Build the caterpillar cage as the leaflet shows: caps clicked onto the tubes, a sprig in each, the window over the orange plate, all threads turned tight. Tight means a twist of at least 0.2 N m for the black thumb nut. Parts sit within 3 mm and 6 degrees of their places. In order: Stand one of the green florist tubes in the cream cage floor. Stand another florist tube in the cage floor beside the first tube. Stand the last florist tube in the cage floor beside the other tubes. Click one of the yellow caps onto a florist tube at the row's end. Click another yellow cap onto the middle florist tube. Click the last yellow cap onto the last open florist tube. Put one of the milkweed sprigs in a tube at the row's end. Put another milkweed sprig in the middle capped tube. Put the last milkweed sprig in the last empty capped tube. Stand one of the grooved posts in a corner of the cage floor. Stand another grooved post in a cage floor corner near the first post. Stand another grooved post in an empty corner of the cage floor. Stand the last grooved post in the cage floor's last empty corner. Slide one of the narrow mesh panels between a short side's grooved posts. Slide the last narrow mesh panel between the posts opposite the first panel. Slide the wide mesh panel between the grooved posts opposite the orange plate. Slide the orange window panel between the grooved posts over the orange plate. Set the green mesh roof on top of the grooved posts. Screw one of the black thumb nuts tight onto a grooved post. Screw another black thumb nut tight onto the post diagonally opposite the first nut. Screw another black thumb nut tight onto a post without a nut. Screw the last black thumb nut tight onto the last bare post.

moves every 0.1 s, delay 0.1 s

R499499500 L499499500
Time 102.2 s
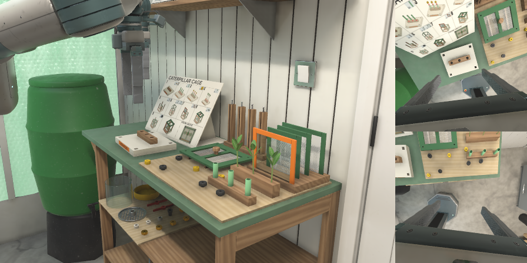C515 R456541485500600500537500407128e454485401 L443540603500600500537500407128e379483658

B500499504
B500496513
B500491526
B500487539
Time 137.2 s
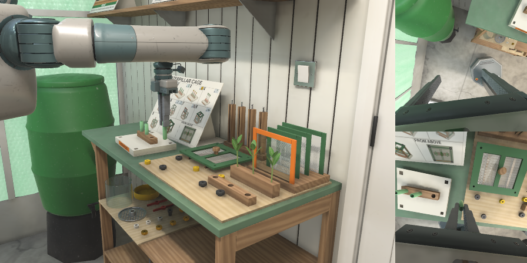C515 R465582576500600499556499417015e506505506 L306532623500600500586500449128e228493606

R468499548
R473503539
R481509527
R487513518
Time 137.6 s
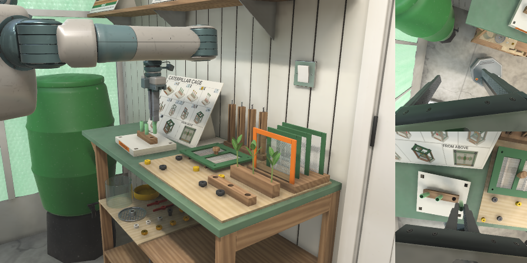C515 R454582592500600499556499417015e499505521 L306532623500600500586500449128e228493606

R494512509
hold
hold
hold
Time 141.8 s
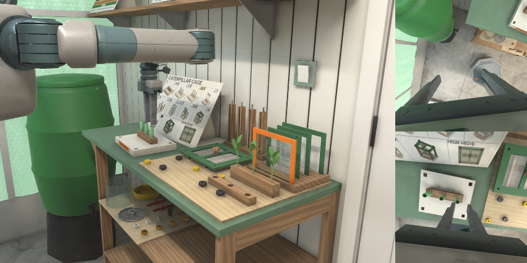C515 R452584588500600501556500417044e502507516 L306532623500600500586500449128e228493606

R503522434e519510454
R504525433e518513451
R504526433e516513450
R503524436
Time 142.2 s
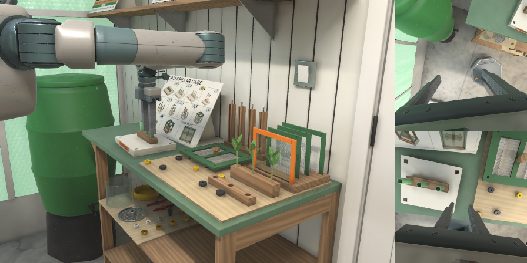C515 R454591568500600501556500417044e508510500 L306532623500600500586500449128e228493606

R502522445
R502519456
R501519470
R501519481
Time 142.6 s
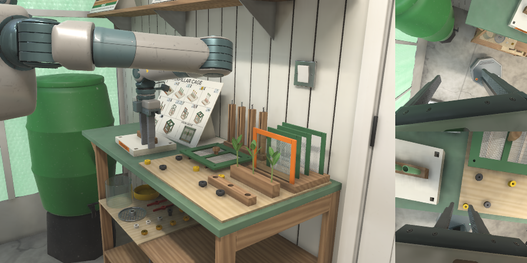C515 R454598551500600501556501417044e511514488 L306531622500600500586500449128e228493606

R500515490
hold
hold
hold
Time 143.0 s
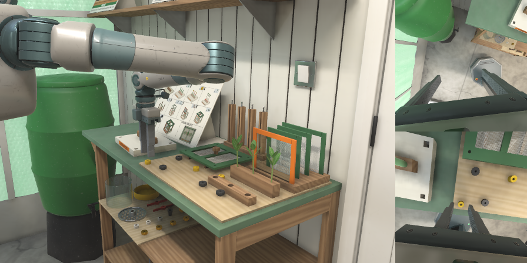C515 R455603547500600500556500417044e511517486 L306532623500600500586500449128e228493606

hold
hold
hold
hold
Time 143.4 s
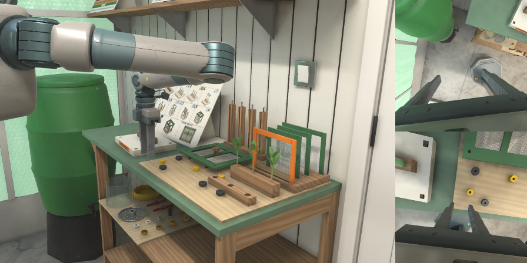C515 R455603547500600500556500417044e511517486 L306532623500600500586500449128e228493606

hold
R507496501
R516493502
R527493503
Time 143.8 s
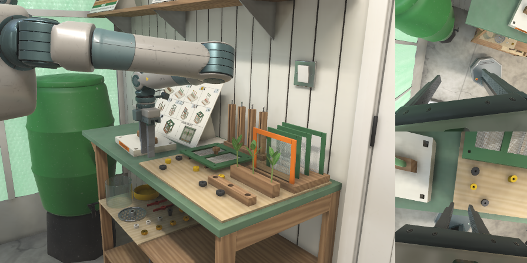C515 R455603548500600500556500417044e511516485 L306532623500600500586500449128e228493606

R534495504
R537497504
R536498504
R529502503
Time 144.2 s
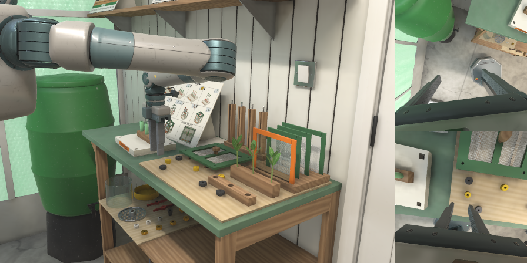C515 R466601549500600500556500417044e512514479 L306532623500600500586500449128e228493606

R522506501
R512506500
hold
hold
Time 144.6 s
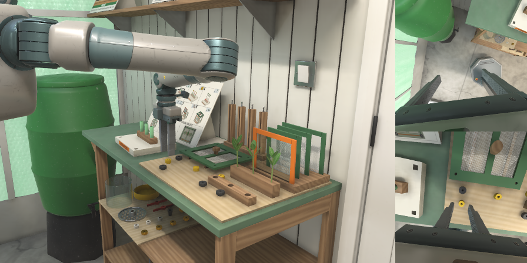C515 R473603550500600500556500417044e512514477 L306532623500600500586500449128e228493606

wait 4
R500500500
hold
hold
R499499499
hold
hold
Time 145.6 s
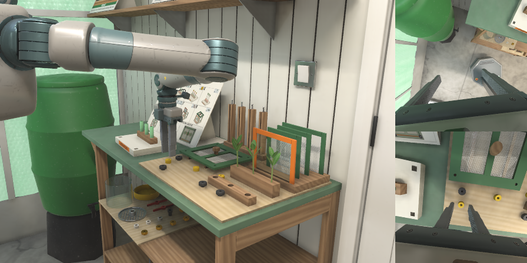C515 R473603550500600500556500417044e512514477 L306532623500600500586500449128e228493606

hold
R500507499e499501505
R499516498
R499522498
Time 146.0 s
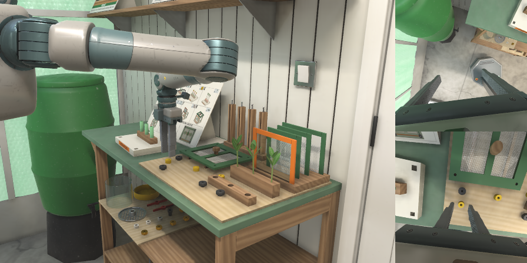C515 R473605550500600500556500417044e512515478 L306531623500600500586500449128e228493606

R499522498
R499515498
R499508499
hold
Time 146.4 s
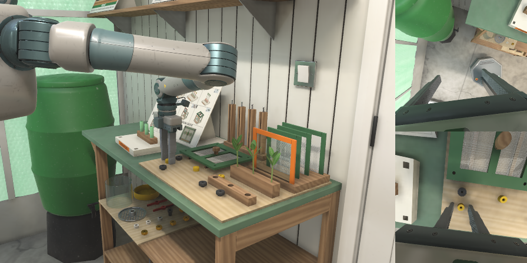C515 R473611550500600500556500417044e512517479 L306532623500600500586500449128e228493606

R500500499500500500460
R500500499500500500460
R500499499500500500460
R500499499500500500479
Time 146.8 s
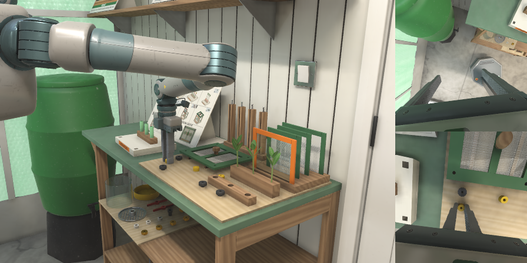C515 R473611550500600500556500417021e512517479 L306532623500600500586500449128e228493606

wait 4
R499490500
R498480502
R494470509501500499500
R488467519502500497500
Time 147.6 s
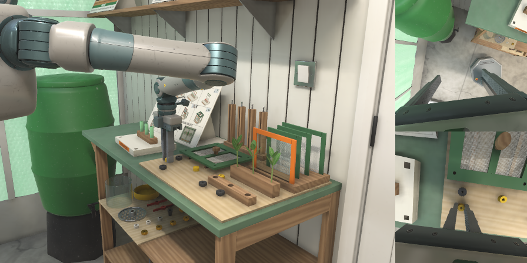C515 R472608550500600500556500417021e512515479 L306532623500600500586500449128e228493606

R479468532504500495500
R472470544505500493500e492488553
R468471552506500492500
R466470555506500491500
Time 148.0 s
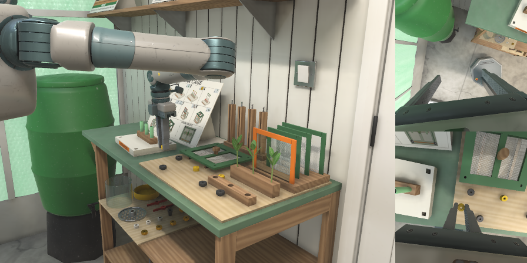C515 R466598561505600504556500417021e510512493 L306531623500600500586500449128e228493606

R466470556507500491500
R466470556507500490500
R467474558508500490500
R468479560507500490500
